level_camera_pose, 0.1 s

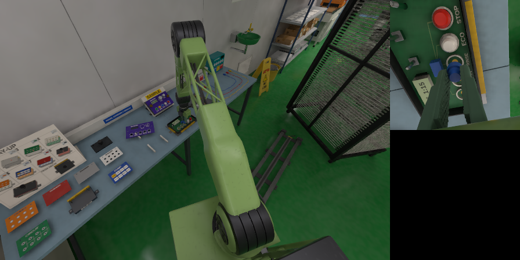R -85 883 866, 0 100 1, 74 0 -67, 17. Base. Camera 934, 0 75 66, 100 0 0
R479721467500600501574500433017 B500500500

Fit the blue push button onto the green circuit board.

R479723467500600501574500433012
